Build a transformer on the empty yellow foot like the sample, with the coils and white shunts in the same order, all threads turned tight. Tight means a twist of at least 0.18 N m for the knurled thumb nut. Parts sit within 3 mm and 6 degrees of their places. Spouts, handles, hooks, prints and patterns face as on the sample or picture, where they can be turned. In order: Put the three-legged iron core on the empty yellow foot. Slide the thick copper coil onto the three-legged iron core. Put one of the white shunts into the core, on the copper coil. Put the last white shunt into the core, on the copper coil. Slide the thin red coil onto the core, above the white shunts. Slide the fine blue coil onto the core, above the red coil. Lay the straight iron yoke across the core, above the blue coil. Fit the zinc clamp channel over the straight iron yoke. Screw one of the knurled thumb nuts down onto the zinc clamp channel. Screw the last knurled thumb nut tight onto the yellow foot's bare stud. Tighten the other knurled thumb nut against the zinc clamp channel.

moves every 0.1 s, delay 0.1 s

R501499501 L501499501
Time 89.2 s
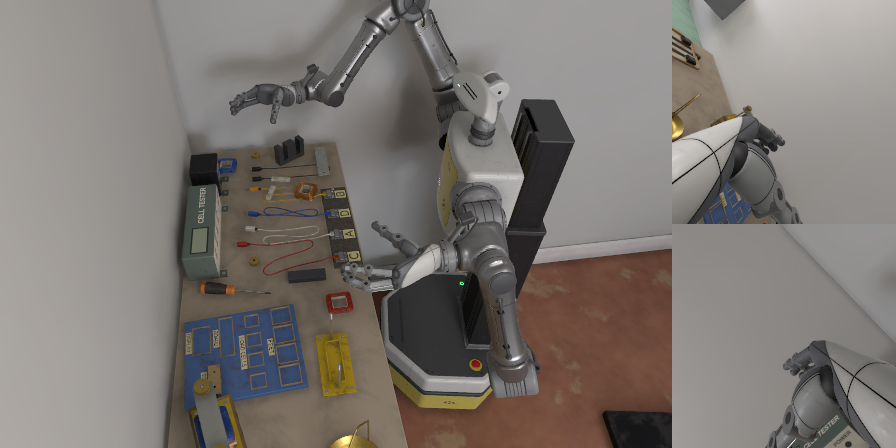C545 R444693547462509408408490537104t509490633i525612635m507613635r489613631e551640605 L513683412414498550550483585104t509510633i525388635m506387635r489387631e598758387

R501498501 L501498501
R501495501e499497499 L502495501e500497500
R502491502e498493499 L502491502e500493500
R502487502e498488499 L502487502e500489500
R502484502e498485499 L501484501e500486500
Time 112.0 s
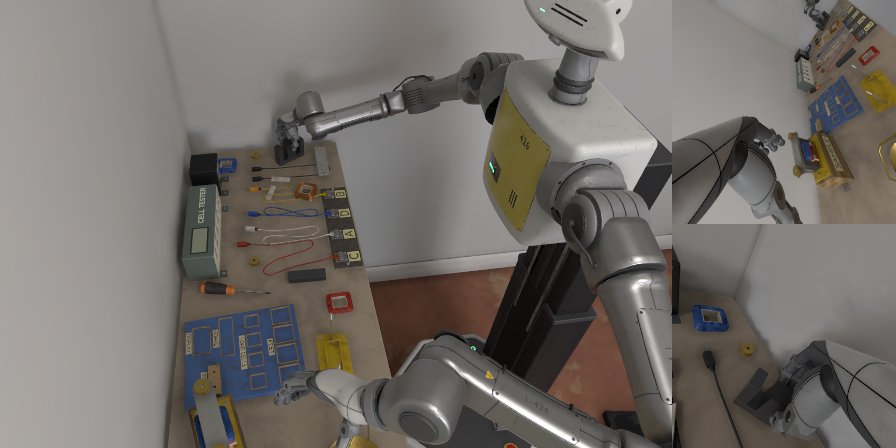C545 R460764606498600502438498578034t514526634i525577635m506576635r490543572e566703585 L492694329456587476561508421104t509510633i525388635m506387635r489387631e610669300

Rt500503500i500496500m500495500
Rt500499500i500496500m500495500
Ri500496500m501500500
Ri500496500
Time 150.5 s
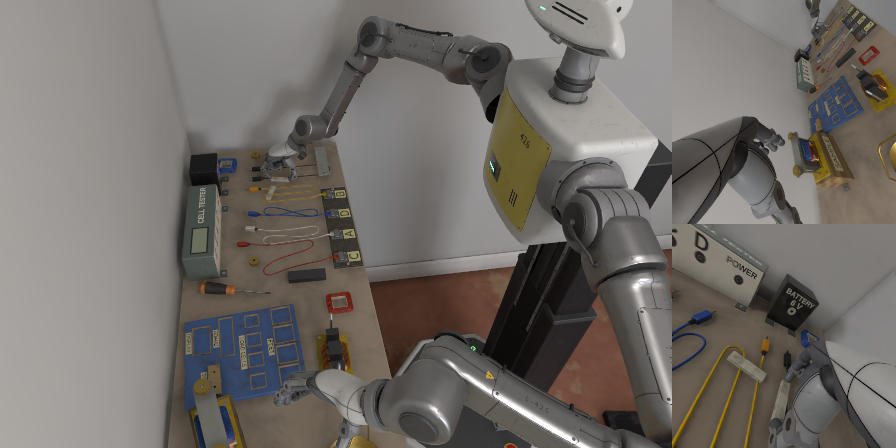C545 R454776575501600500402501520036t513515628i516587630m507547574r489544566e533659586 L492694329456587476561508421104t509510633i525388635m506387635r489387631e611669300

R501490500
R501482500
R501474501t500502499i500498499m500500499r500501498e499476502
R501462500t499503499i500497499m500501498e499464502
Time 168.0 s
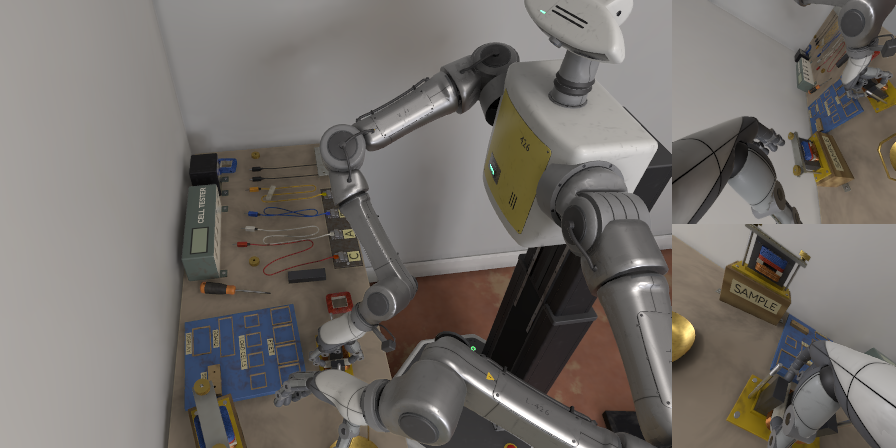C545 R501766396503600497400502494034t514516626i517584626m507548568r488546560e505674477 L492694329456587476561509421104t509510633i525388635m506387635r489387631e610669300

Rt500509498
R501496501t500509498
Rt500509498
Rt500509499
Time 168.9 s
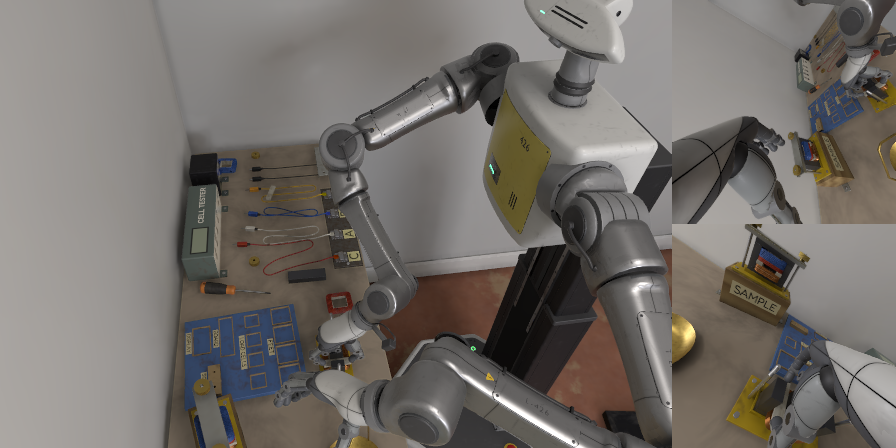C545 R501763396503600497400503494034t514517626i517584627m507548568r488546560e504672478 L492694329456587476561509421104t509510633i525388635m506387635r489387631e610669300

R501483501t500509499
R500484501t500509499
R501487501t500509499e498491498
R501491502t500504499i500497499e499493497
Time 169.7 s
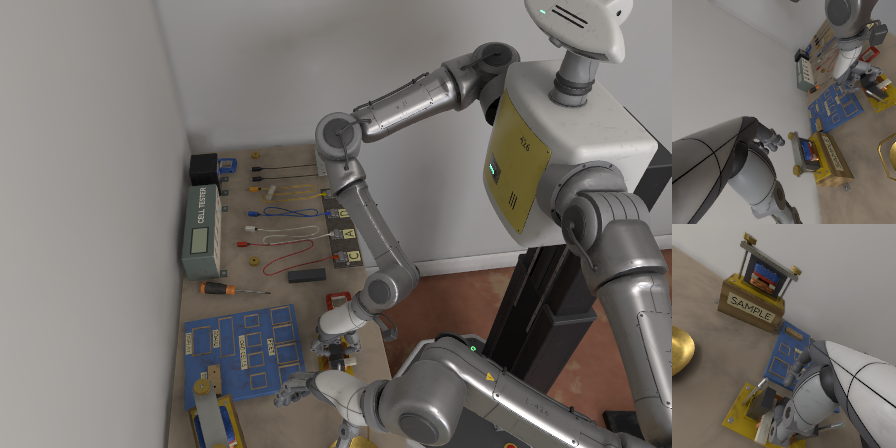C545 R501755396503600497400503494019t515524622i518572623m507547575r489544566e503667478 L492694329456587476561509421104t509510633i525388635m506387635r489387631e610669300

Rt501505500i501495500
Rt501506500i501495500
Rt501505500i501495500
Rt501505500i500495500
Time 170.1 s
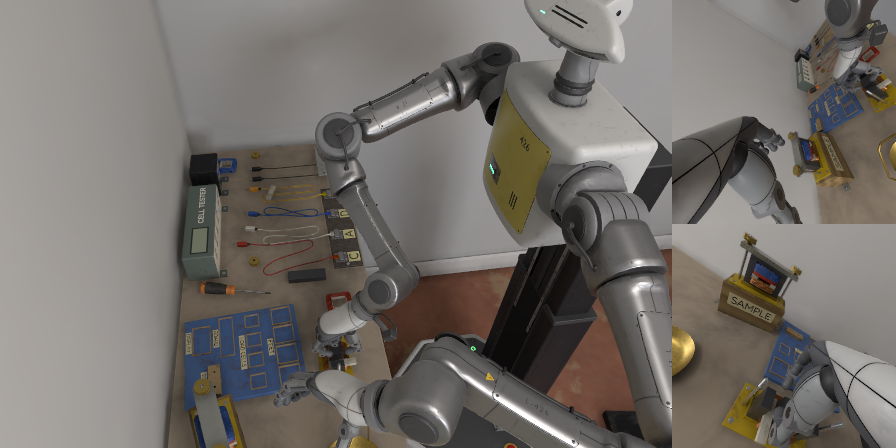C545 R501755396503600497400503494013t516527622i519567624m507547580r489543571e503667478 L492694329456587476561509421104t509510633i525388635m506387635r489387631e610669300

Rt501505500i500495500
Rt501505500i500495500
Rt501505500i501495500
Rt501505500i501495500
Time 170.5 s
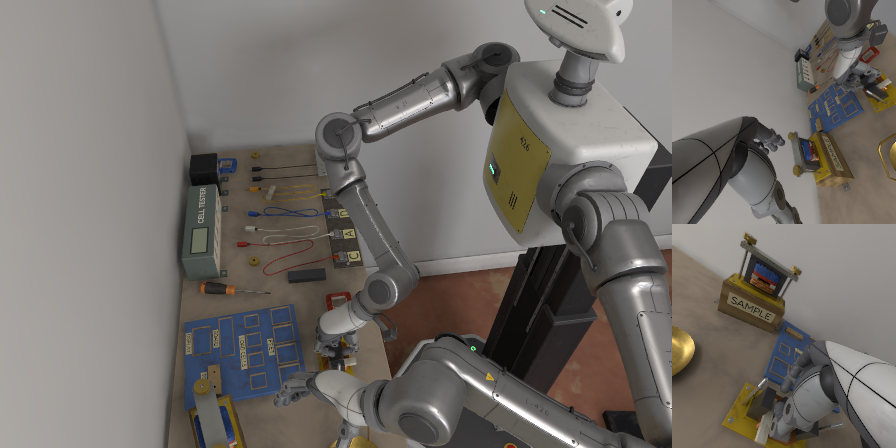C545 R501755396503600497400503494004t517533622i519561624m507547580r489543571e503667478 L492694329456587476561509421104t509510633i525388635m506387635r489387631e610669300

Rt501505500i501495500
Rt501505500
R502499502500499501500t500499500i499508500
R504499502500498502500t499494500i498512500
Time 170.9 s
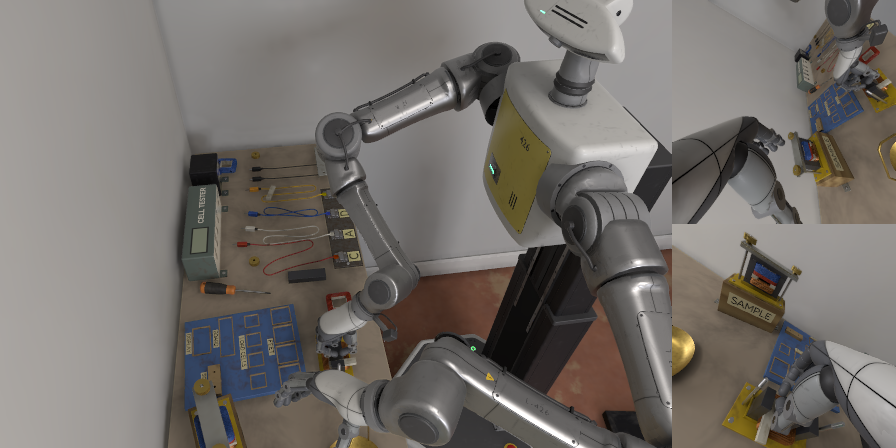C545 R501755396503600497400503494000t518539622i520556624m507547581r489543571e503667478 L492694329456587476561509421104t509510633i525388635m506387635r489387631e610669300

R506499502501497503500t499491500i498514500
R507499502501497504500t498489500i498512500
R507499502501497504500t498489500i498511500
R507499502501496504500t498489500i498511499
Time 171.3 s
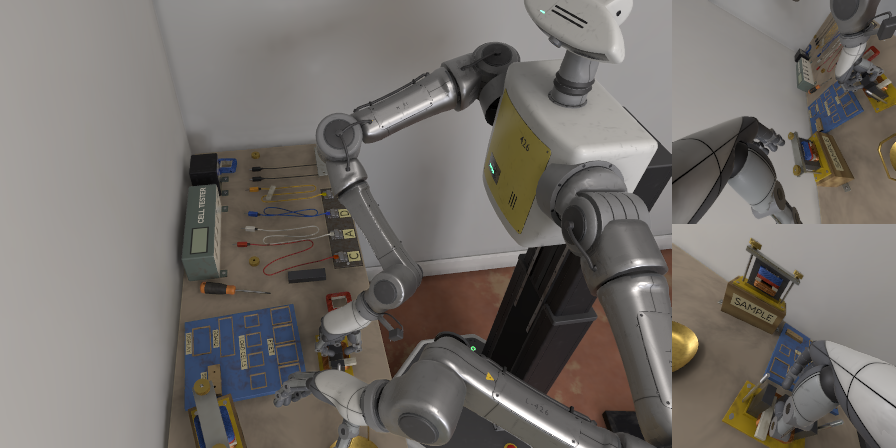C545 R503755397498600498401498490015t516529622i518573624m507547581r489543571e503667477 L492694329456587476561509421104t509510633i525388635m506387635r489387631e610669300

R506499502501497503500t498489503i499511502
R503499502501499502500t498490505i499511506
R501499501t497488509i500509509
Rt497489508i500508508
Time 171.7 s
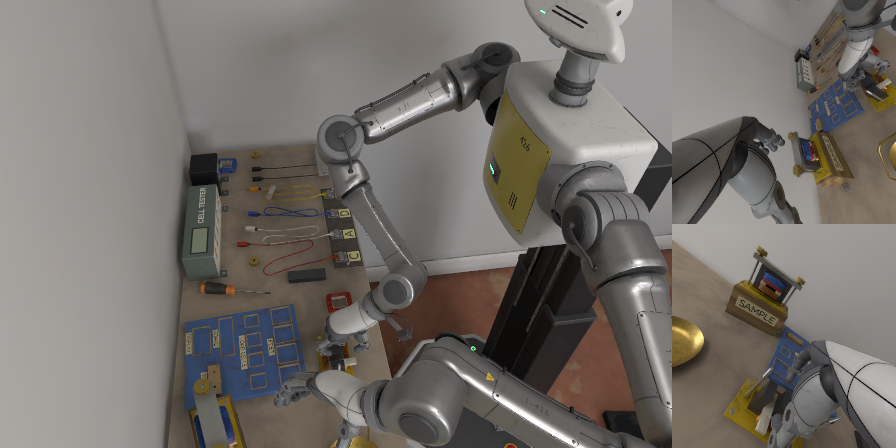C545 R504755397495600499401494487036t513515626i516588629m507547581r489543571e504667476 L492694329456587476561509421104t509510633i525388635m506387635r489387631e610669300

Rt498494505
hold
hold
hold
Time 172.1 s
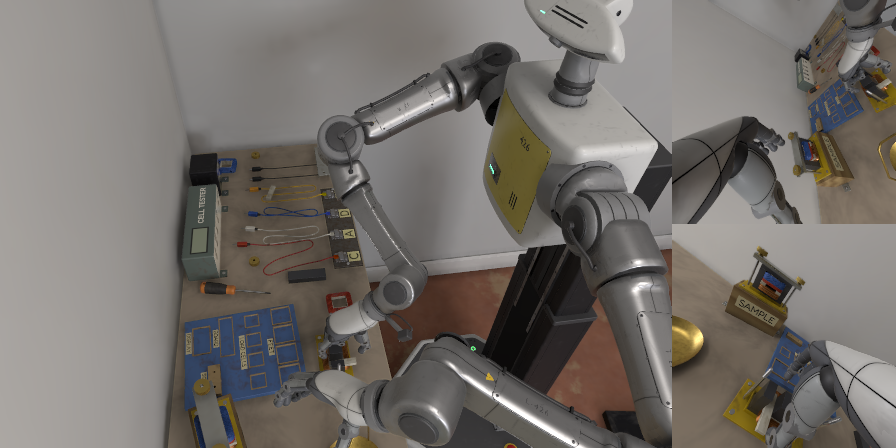C545 R504755397495600499401495487047t512508634i516594635m507547581r489543571e504667476 L492694329456587476561509421104t509510633i525388635m506387635r489387631e610669300

hold
hold
R501502501
R501507501
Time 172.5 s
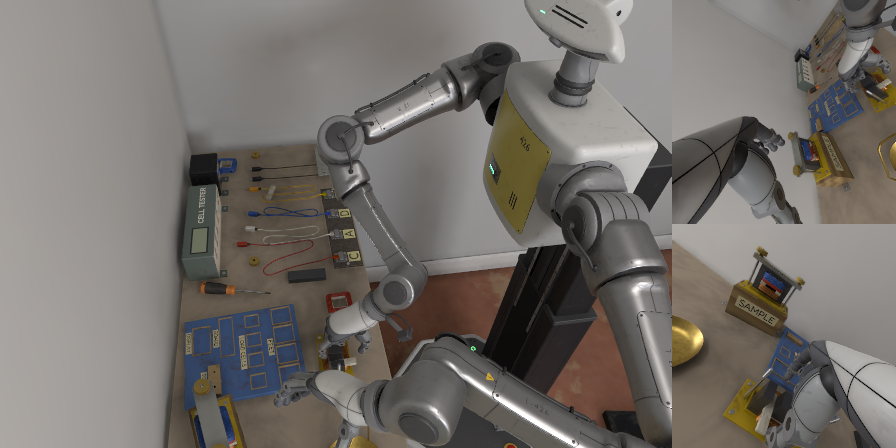C545 R504755397495600499401495487047t512507633i516594635m507547581r489543571e504667476 L492694329456587476561509421104t509510633i525388635m506387635r489387631e610669300

R501512501
R501516501e504510498
R501518502e505510496
R502516502
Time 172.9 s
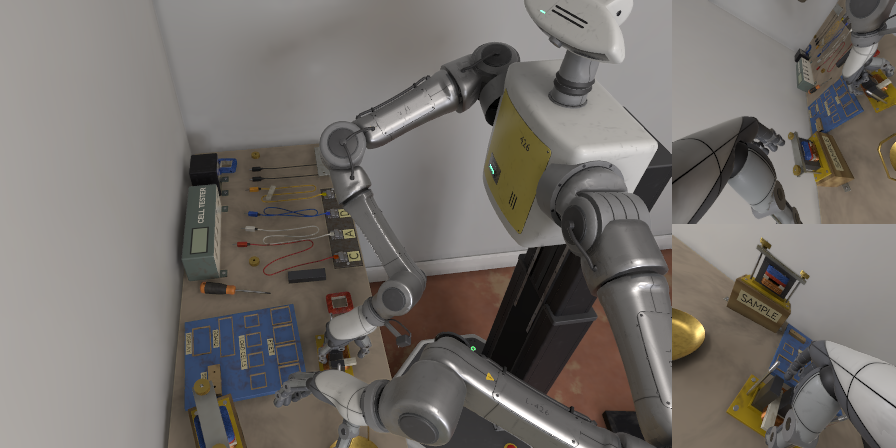C545 R504762397495600500401495487047t512507633i516594635m507547581r489543571e505671475 L492694329456587476561509421104t509510633i525388635m506387635r489387631e610669300

R501511501
R501505501
hold
hold
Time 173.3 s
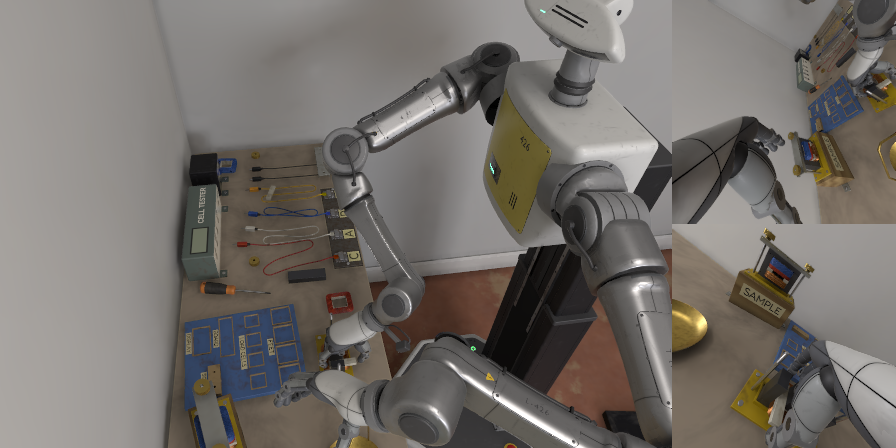C545 R504765397495600499401495487047t512507633i516594635m507547581r489543571e506673474 L492694329456587476561509421104t509510633i525388635m506387635r489387631e610669300

hold
R499499501
R497499501
R496499501
R495499500
R495500500
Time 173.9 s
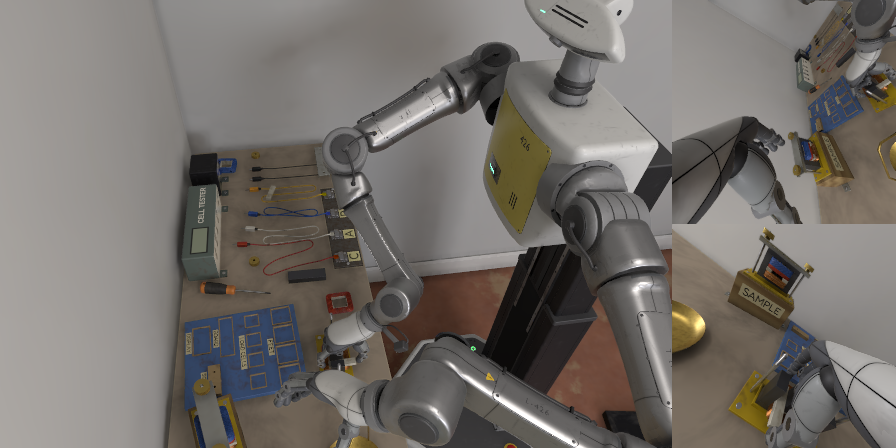C545 R503765397495600499401495487047t512507633i516594635m507547581r489543571e506673475 L492694329456587476561509421104t509510633i525388635m506387635r489387631e610669300

R495500500
R496499501
R497499501
R498499501
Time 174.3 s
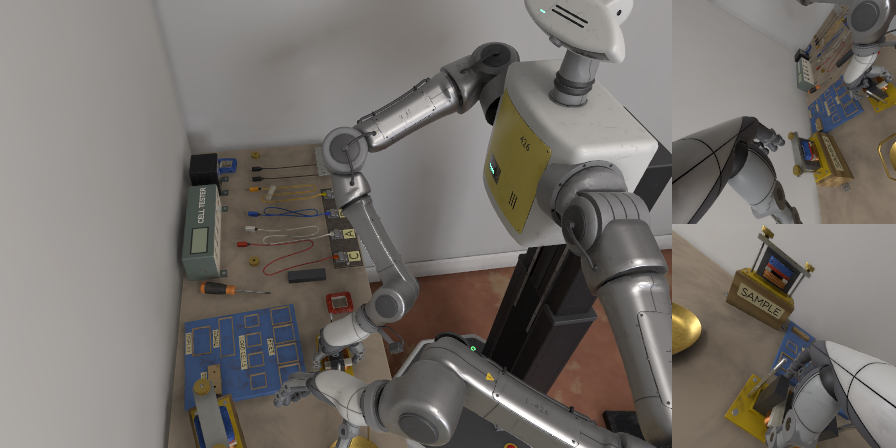C545 R500765396495600499401495487047t512507633i516594635m507547581r489543571e506673475 L492694329456587476561509421104t509510633i525388635m506387635r489387631e610669300

hold
hold
hold
Rt499498501i500503501
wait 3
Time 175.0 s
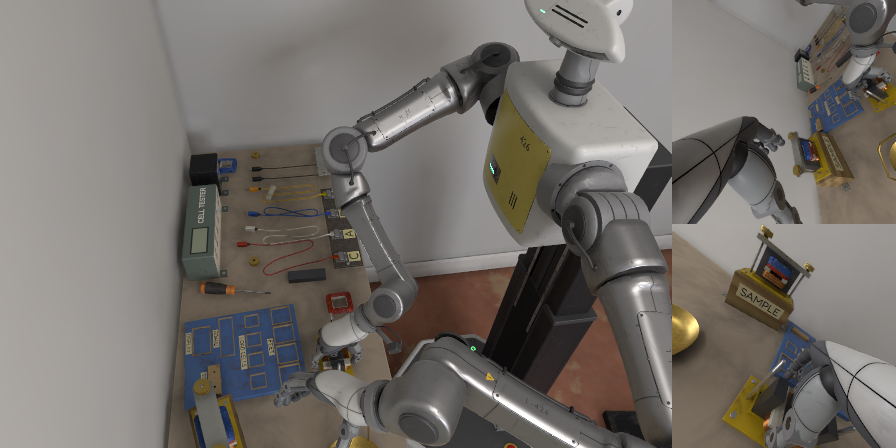C545 R500765396495600499401495487051t511505634i516597636m507547581r489543571e506673475 L492694329456587476561509421104t509510633i525388635m506387635r489387631e610669300

R501496501
R501489501
R501485501e497496503
R501490501e501517513
Re508540520
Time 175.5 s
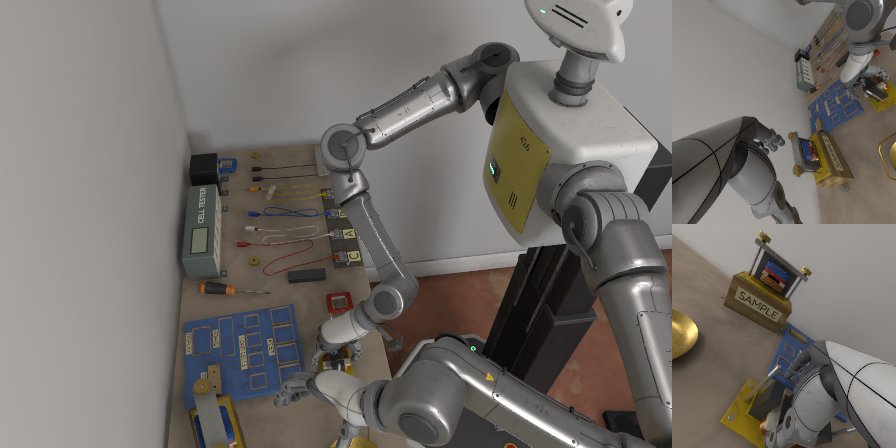C545 R500761396494600499401494487051t511505634i516597636m507547581r489543571e505674478 L492694329456587476561509421104t509510633i525388635m506387635r489387631e610669300

Re514550522
Re518551520
Re523550516
Re527549513
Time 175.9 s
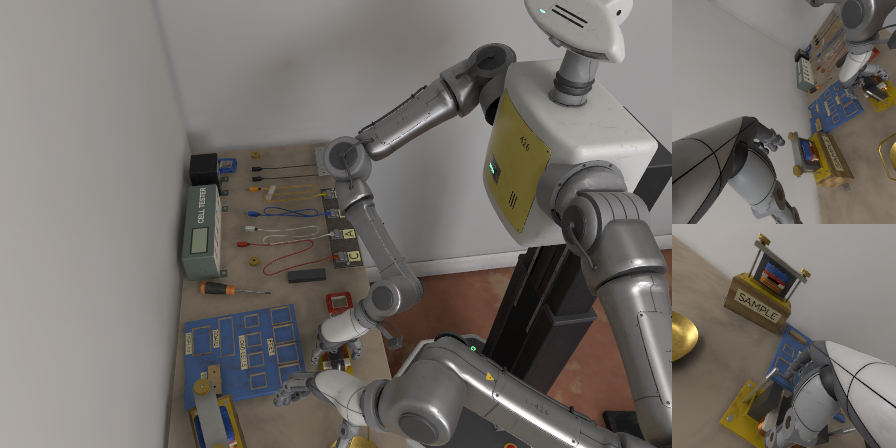C545 R500761396495600500401495487051t511505634i516597636m507547581r489543571e512694486 L492694329456587476561509421104t509510633i525388635m506387635r489387631e610669300

Re531546509
Re534544506
Re537541502
R501492505500499501500t500501500i500499500e529531504
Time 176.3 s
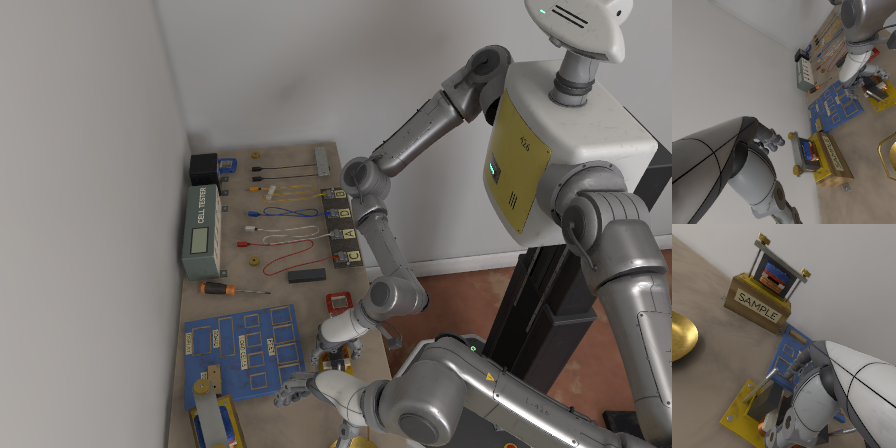C545 R500761396495600500401495487051t511505634i516597636m507547581r489543571e525713489 L492694329456587476561509421104t509510633i525388635m506387635r489387631e610669300

R501475514500498503500t500499500i501500500
R500467526499495506500t500504500i501495500m500500498r500500499
R499474541499492509500t500500499i500499500m500500499r499500500
R498485552500490511500t500499500r500500501e488496557
